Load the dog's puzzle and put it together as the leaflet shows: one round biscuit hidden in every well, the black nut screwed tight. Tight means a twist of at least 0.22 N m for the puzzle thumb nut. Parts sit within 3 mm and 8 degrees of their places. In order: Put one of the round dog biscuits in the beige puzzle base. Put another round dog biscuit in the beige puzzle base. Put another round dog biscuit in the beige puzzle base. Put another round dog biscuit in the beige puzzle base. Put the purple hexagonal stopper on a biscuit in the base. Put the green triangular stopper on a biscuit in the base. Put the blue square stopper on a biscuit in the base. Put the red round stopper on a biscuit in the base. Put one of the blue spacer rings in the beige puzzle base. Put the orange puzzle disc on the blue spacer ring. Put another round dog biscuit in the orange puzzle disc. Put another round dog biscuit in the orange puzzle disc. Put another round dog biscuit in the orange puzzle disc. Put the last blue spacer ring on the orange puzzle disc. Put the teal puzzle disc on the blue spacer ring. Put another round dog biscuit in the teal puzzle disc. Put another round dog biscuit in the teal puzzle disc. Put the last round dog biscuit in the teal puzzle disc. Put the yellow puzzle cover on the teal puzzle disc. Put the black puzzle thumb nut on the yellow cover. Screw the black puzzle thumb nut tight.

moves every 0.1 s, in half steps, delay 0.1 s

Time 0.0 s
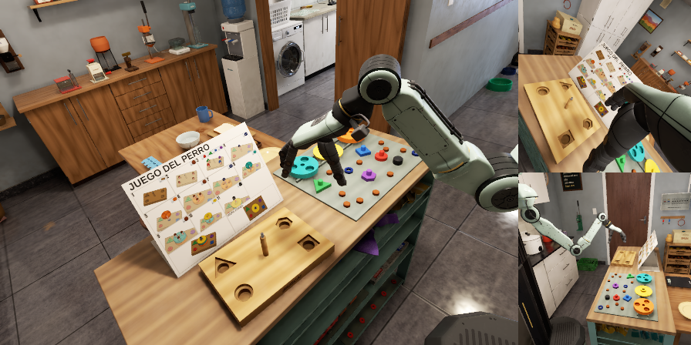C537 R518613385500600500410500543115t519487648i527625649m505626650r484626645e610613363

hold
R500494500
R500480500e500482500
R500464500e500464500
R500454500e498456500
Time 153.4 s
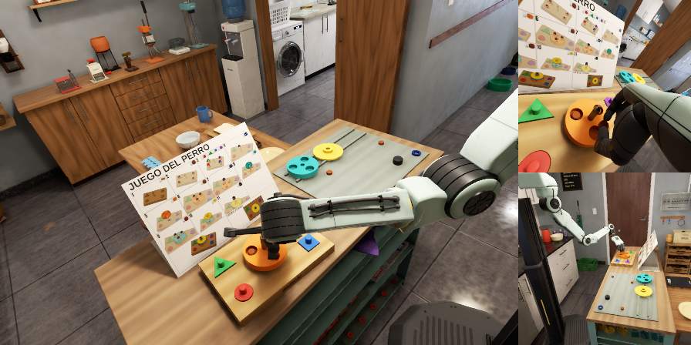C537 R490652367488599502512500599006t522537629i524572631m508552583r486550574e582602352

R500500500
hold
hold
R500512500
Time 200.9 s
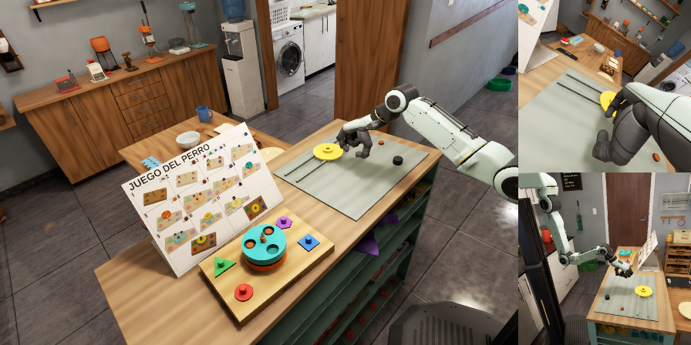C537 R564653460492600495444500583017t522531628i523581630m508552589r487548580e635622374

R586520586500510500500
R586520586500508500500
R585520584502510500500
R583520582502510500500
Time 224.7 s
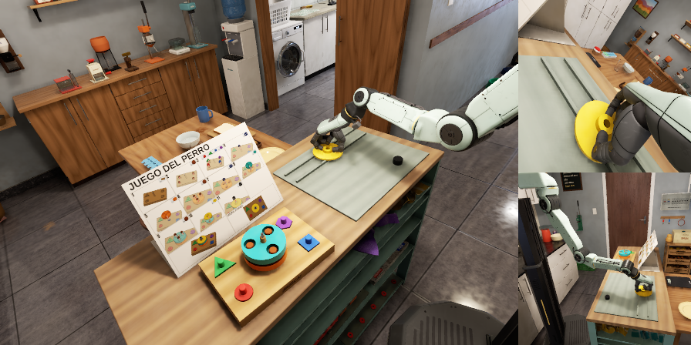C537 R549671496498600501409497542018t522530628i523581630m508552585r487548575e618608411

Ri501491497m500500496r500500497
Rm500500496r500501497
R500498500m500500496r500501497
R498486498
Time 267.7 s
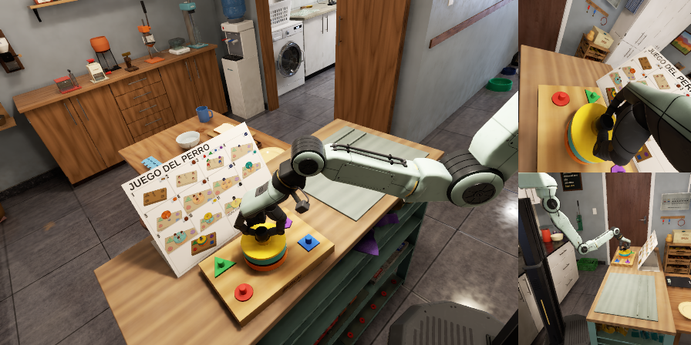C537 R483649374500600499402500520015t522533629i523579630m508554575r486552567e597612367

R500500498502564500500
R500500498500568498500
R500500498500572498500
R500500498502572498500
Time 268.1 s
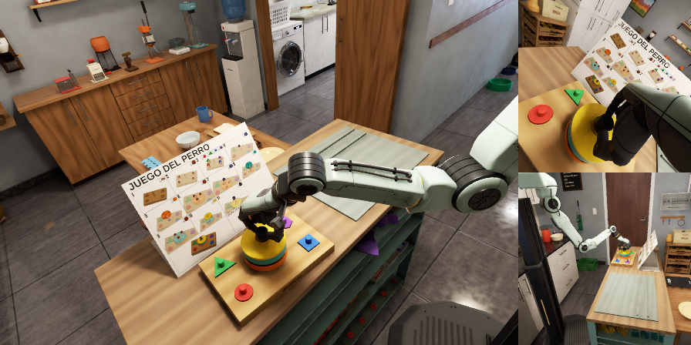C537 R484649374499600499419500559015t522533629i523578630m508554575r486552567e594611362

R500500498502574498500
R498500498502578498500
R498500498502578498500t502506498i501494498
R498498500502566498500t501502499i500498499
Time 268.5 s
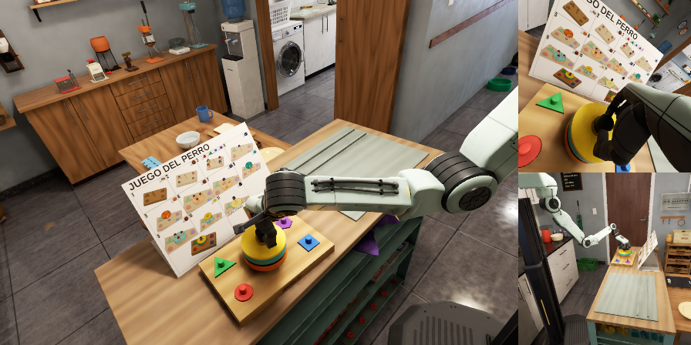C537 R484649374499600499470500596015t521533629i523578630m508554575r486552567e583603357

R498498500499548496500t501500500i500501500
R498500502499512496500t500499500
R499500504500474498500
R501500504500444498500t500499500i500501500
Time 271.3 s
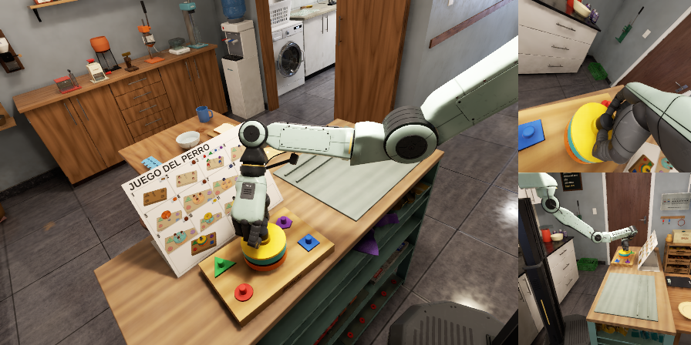C537 R482649374500600500470500404017t522531629i523581631m508552589r487549579e569590383

Rt500505498
Rt501503499i501495498m500500496r500500496
R500500502498516500500t501504499i501494498m500500496r500500497
R500500502500542502500t500501500i500497499m500500496r500500497
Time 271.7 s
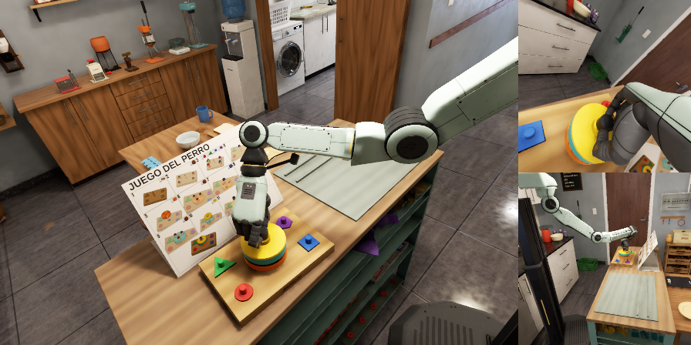C537 R482649373500600500470500405015t522532628i523580630m508552585r487549575e570590383

R501500504500562502500t499500500i500498499m500500496r500501497
R502500502500572500500i500497499m500500496r500501497
R500500502500576500500t500502499i501495498m500500497r500501497
R500500502500574502500m500501497
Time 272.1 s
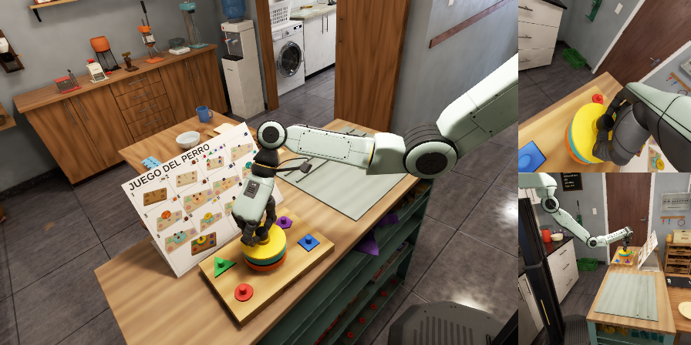C537 R483649374500600500440500420015t522532628i523580630m508552580r487549571e581601379

R502500502500570502500t501504499i501494498r500501498
R502500502500566500500i501494498m500501498
R502500502500566500500m500501499r500501499
R502500502500566502500t500506498i501492498
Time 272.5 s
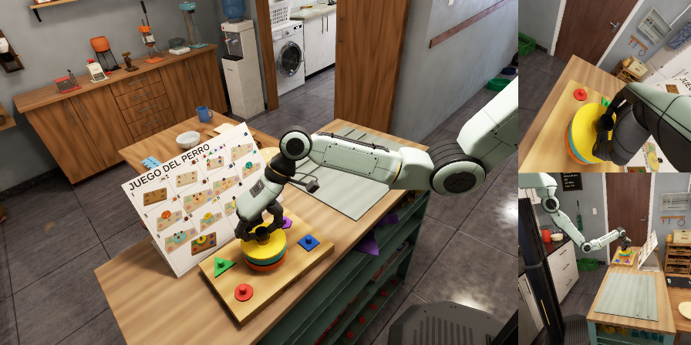C537 R483649374500600500405500470015t523532628i523580630m508553576r487551568e593609373

R502500500500564502500
R502500500500564500500
R502500500502564498500i501492497
R500500500502564500500
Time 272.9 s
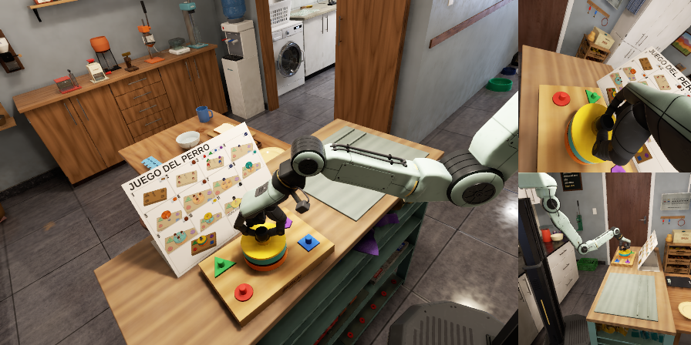C537 R483649374499600499401500513015t523532628i523579631m508554576r487551568e597612367

R500500500500564500500
R502500500500566500500
R500500500500570498500
R500502500500572498500
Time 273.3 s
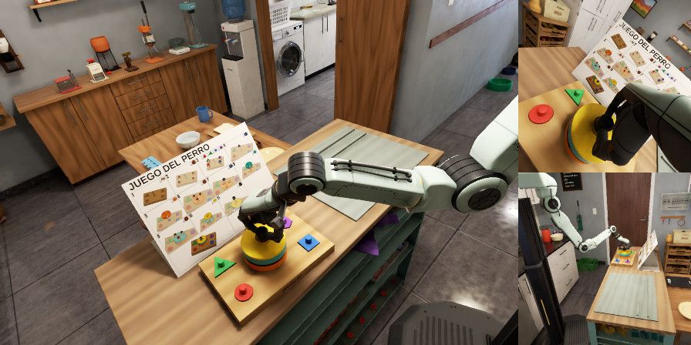C537 R484649374499600499419500558015t523532629i523579631m508554576r487551568e594611362

R500500500502574500500
R500500498502578498500
R500500498500578498500i501494498
R500500500498566498500t500502499i500497499
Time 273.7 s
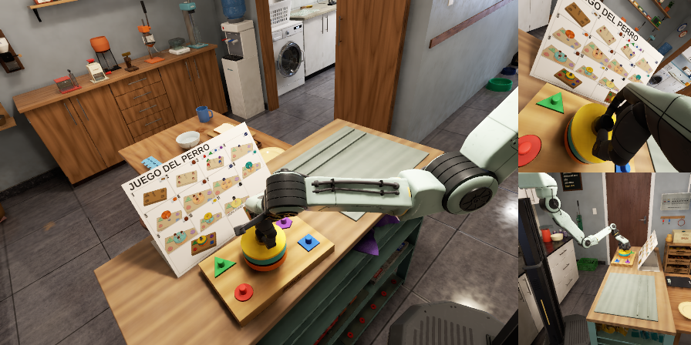C537 R484649374499600500462499592015t523532629i523579630m508554576r487551568e583603357

R500500500500552498500t501500500i500500499
R500500502500516498500t500499500i500501500
R498502502498476498500t500499500
R501502504498446498500t500498500i500501500
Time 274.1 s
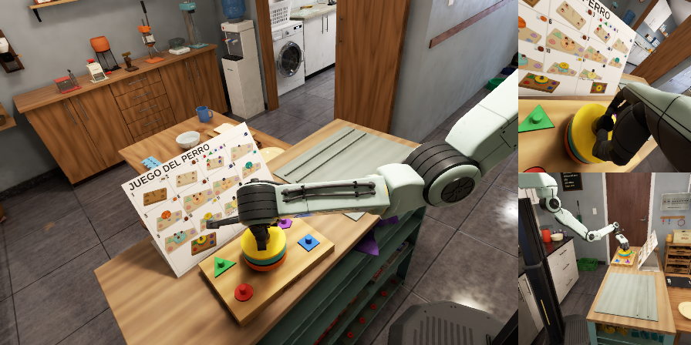C537 R484649373499600501503499600017t523532629i523580631m508554576r487551568e573595354

R501502504500430498500t500497500i499502500
R501502504500422500500t500496500i499504500
R500502502498422500500t500496500i500503500
R500502502498424500500t500498500
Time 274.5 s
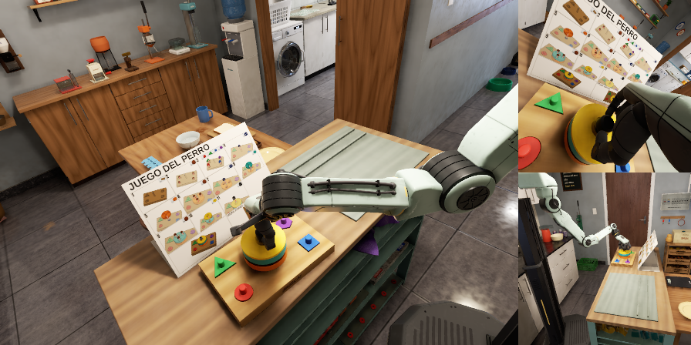C537 R484649374500600501457500590021t523528629i523582631m508554576r487551568e585605358

R498500502500426500500t500501500i500501500m500499504r500499504
R498500500498430502500m500498508r500498507
R498500500498432502500m500498509r500497508
R498500500498434502500m500500507r500499506
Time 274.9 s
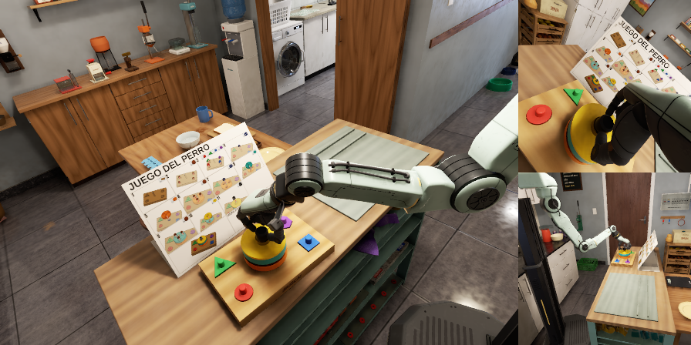C537 R484649374501600501416500555023t523527629i523584631m508553580r487550572e595611363

R498500500498434500500m500501505r500500504
R498500500498434500500m500501504r500500503
R498500500498434502500
R498500500498434500500
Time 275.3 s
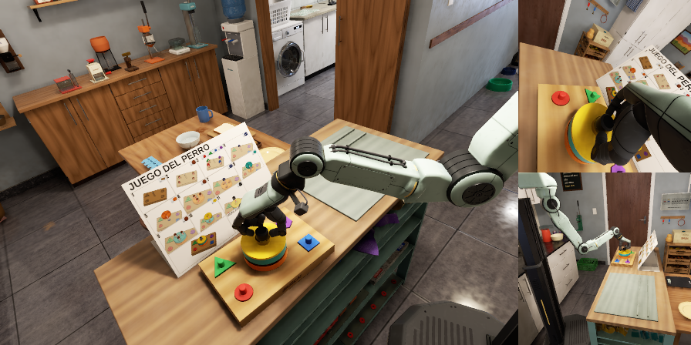C537 R483649374501600501401500515022t523527629i523585631m508553588r487549578e597612368

R498498500498432500500
R498498500498432500500
R498500500498432500500
R498498498498428500500
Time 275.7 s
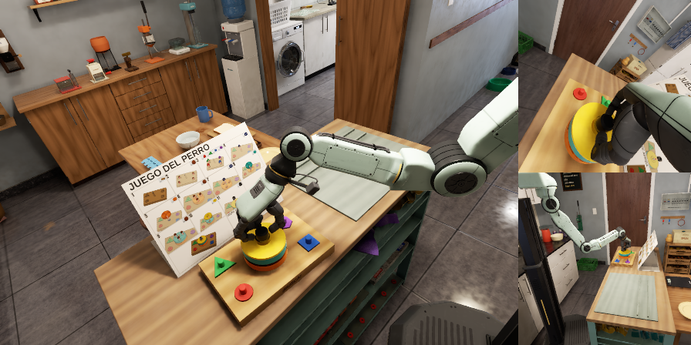C537 R483649374500600501409501459022t523528629i523585631m508553590r487548579e591608374

R498498498498426500500
R498498498498424500500t499502500i500498500
R498498498498428498500t500505500i501495500
R498498498498438498500i501495500
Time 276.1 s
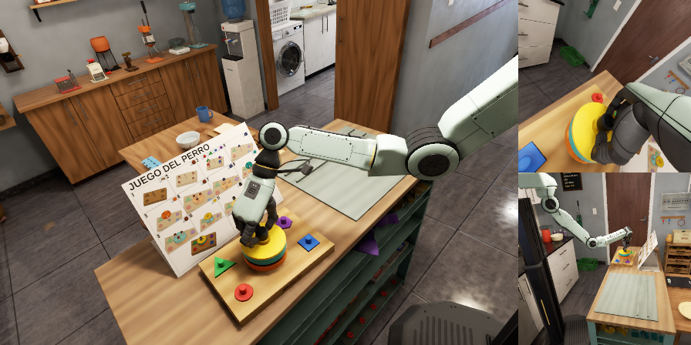C537 R483649374500600501444501417022t523528629i523584631m508553589r487548579e579599380

R500498500498462500500i501495500
Rt500498499i500499499
R502498500t499500498i500497498m500500499r500500499
Rt500504498i501494497m500499496r500500497
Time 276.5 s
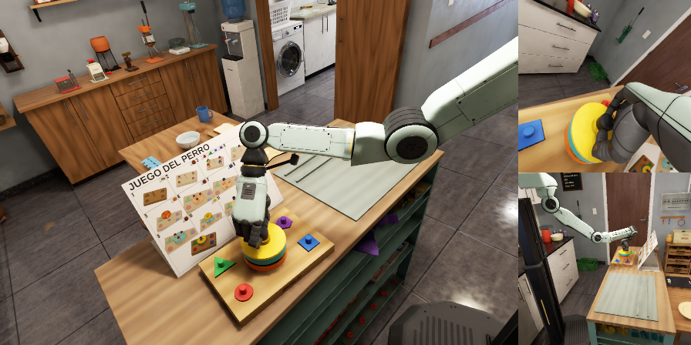C537 R482649374500600500471500404017t523531629i523581631m508553590r487548579e570590383

R500498502500504500500t500504499r500500496
R500498502500528500500t500502500i501496499m500500496r500500496
R502500502500552500500t500502499i501495498m500500496r500500497
R502500502500566500500t500503499m500500496r500500497
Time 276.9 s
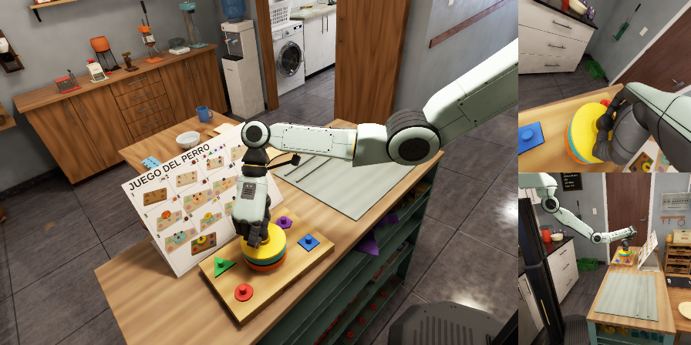C537 R482649374500600500462500407015t522532628i523579630m508552585r487548575e572593382

R502500502500574500500t501503499i501495498m500500496r500501497
R502500502500576502500t501504499i501494498m500500496r500501497
R502500502500572502500m500500496r500501497
R502500500500568502500t501506498i501491497r500501497
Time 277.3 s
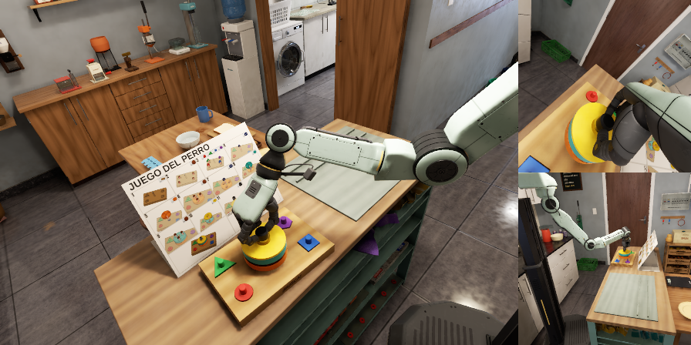C537 R483649374501600500425501434014t522533628i524579630m508552580r487549572e586605377

R502500500500566502500m500501498
R502500500500566500500i501492498r500501498
R502500500500564500500
R502500500502564502500
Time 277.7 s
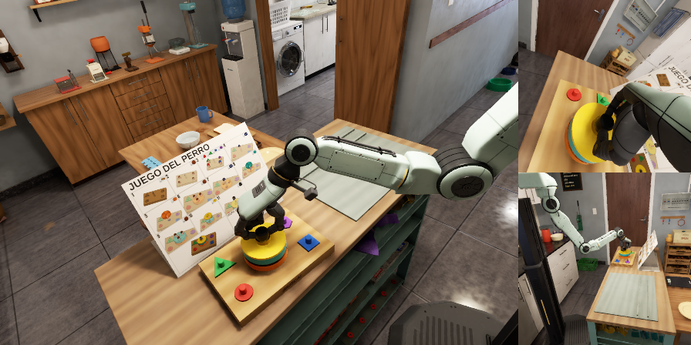C537 R483649374500600499401500487014t522533628i524579630m508553577r487550568e595611371

R502500500502564500500
R500500500502564500500
R500500498502564500500
R500500498500566500500
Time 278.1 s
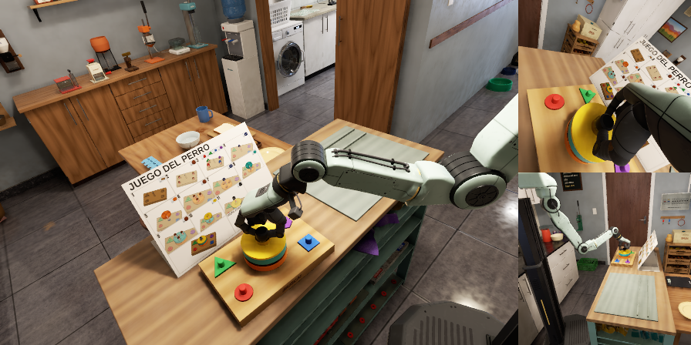C537 R484649374500600500406500535014t522533629i524578631m508553577r487551567e597612366

R500500498500568500500
R500500498502572498500
R500500498502574498500
R500500498500576498500
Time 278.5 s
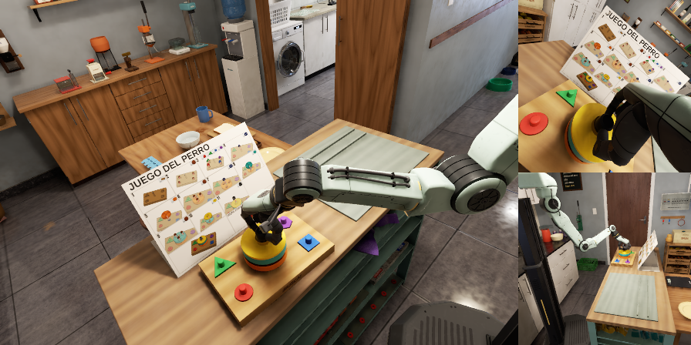C537 R484649374499600499436500577014t522533629i524578631m508553577r487551567e591609360

R498500498500578498500
R498500498502574498500t501504498i500495498r500501500
R498500500500560498500t500501500i500499500r500501500
R498500500500538498500t500499500i500501500r500499500
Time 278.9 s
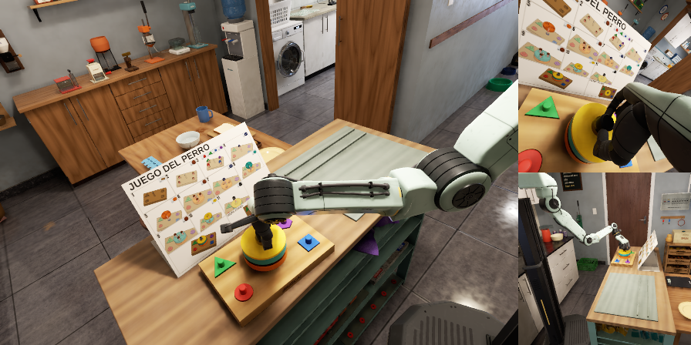C537 R484649373499600500488500599014t522533629i524578631m508553577r487551567e578599355

R498500502499500496500r500499500
R498500502499464496500t501499500i500501500
R501500504498440498500t501499500
R502500504498426500500t500496500i500504500
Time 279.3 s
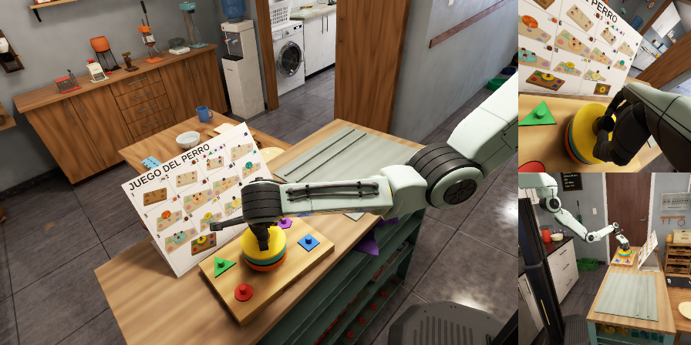C537 R484649373500600500492500600017t522531629i523580631m508553577r487551567e576598355

R502500504500422500500t500495499i500505499
R500500502500424500500t499496499i500503499
R498500500500426502500t500499500m500499504r500499504
R498502502500428502500t500502500i499500500m500500507r500499506
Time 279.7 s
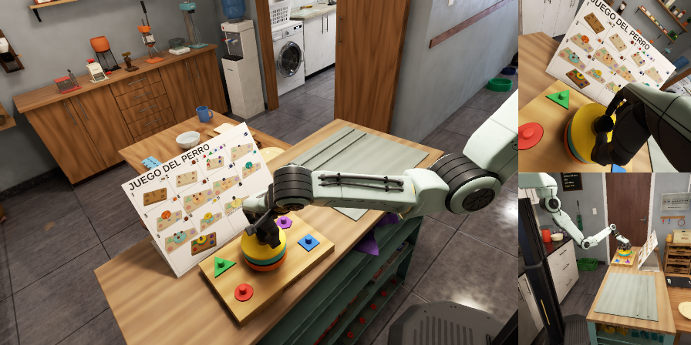C537 R484649374501600500440500580024t522526629i523585630m508553577r487551567e589608359

R500502502498430500500m500500507r500498509
R498500500498434500500m500500507r500499507
R498500500498436500500m500499506r500499505
R498500500498434500500
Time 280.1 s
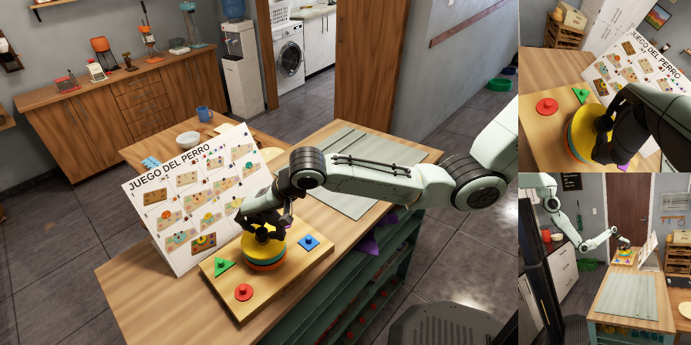C537 R483649374500600501408500539022t522528629i522585630m508553585r487548577e596612365

R498500500498434500500
R498500500498434502500r500500501
R498500500498434500500
R498500500498434500500
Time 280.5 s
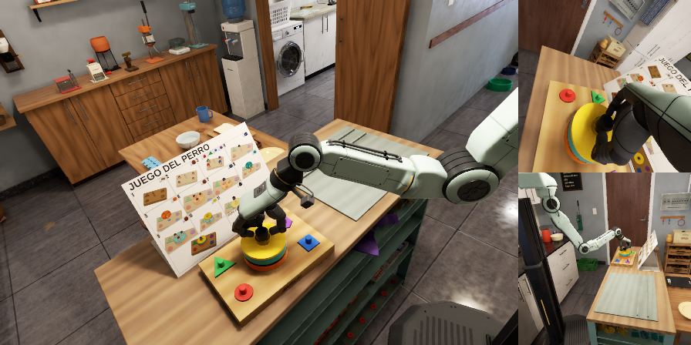C537 R483649374500600501400500490021t522528629i522585630m508552589r487548579e596611370

R498500500498434500500
R498500498498432498500
R498498498498428498500
R498498498498424498500
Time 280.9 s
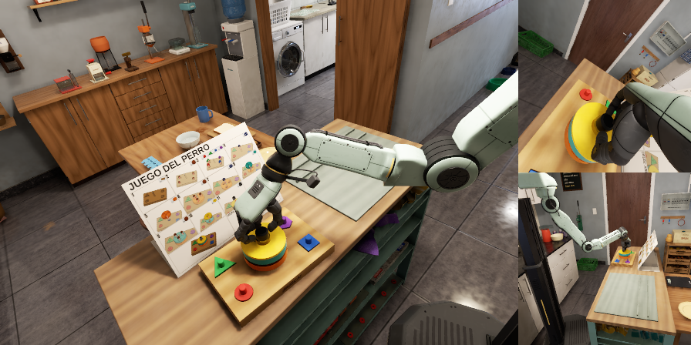C537 R483649374499600501414500449021t522528629i522585630m508552589r487548580e588606376

R498500498498426498500t500503500i500497500
R498498498498430500500t500505500i501495500
R500496498498446500500
R502496498498474498500i500501500
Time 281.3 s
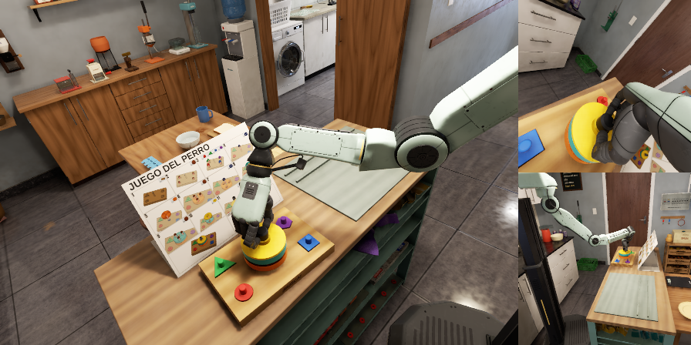C537 R482649374499600501459500409018t522531629i523582630m508552589r487548580e573594382

R502498500t500499499i500498499
R502498500500500500500t500501498i500495498m500500498r500501498
Rt500504498i501493498m500500496r500500496
Rt501503499i501496498
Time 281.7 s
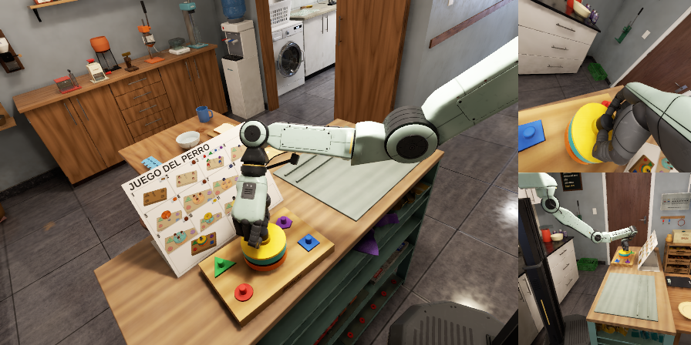C537 R482649374500600500470500404016t522531628i523581630m508552588r487548579e570590383

R500500502500512500500t500501500i500499499m500500496r500500496
R500500502500538500500m500500496r500500497
R500498502500560500500m500500496r500500497
R502500502500570500500i500497500m500500497r500501497
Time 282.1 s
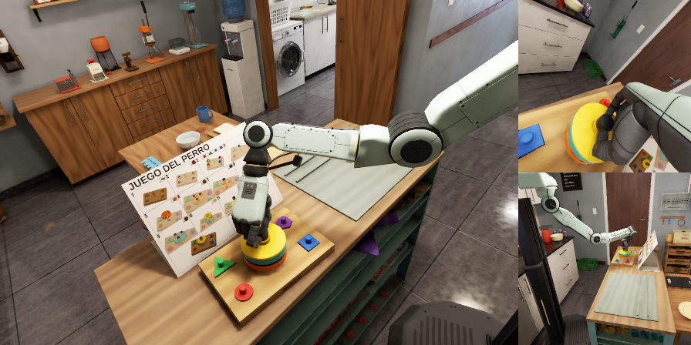C537 R482649374500600500458500409015t522532628i523581630m508552583r487548574e574594382

R500500502500574500500t500502499i500496499m500501497r500501497
R500500502500574500500m500501497r500501497
R502500502500572502500t501503499i501495498m500501497r500501498
R502500502500568502500t500504499i501494498r500501498
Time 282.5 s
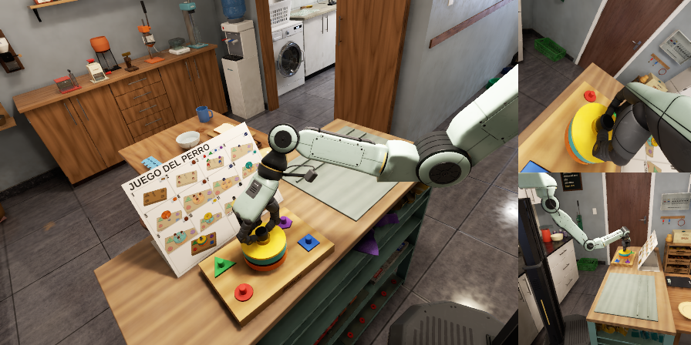C537 R483649374501600500417500445016t522532628i523580630m508553579r487549570e587606376

R500500502500566500500m500501498r500501498
R500500500500566500500t500507498i501492498r500502499
R502500500502564500500
R502500500502564500500
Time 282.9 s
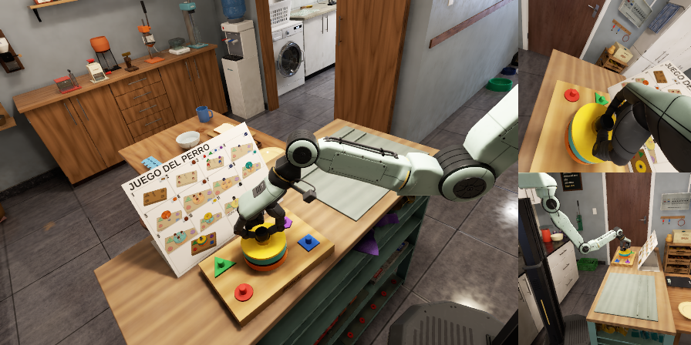C537 R483649374500600499401500486016t523532628i523579630m508554576r487551568e596611370

R502502500500564500500
R502500500500564500500
R502500500500566500500
R500502500502568500500
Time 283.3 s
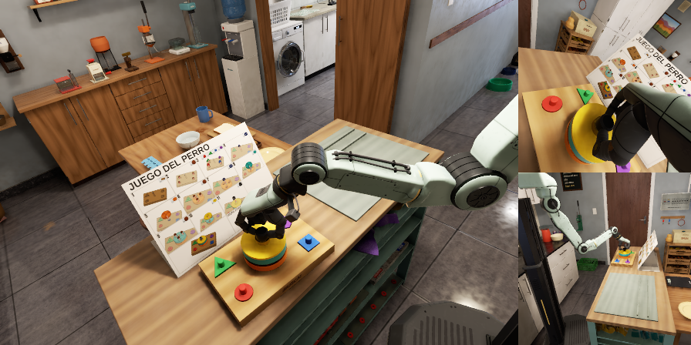C537 R484649374500600499409500540016t522532629i523579631m508554576r487552568e597612365

R500500500502568498500
R500500500500572498500
R500502500500576498500
R500500500500572498500t501504498i501495498
